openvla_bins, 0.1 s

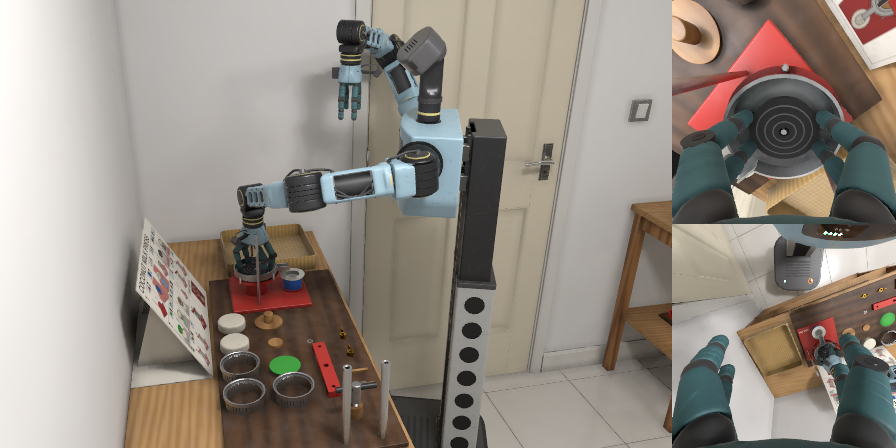R 41 -333 1861, -1 92 40, -13 40 -91, 112, tips 19 -66 131, 19 66 131, -19 66 131, -19 -66 131. L -237 124 1857, -1 92 40, -85 -22 48, 64, tips 19 41 131, 19 -40 131, -19 -39 131, -19 40 131. Base. Camera 967, 1 -92 -40

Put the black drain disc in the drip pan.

128 128 128 128 128 128 255 128 128 128 128 128 128 128 128 128 128 128 128 128 124 126 128 128 128 167 128 128 128 128 128 128 128 128 128 128 128 128 128 128 128
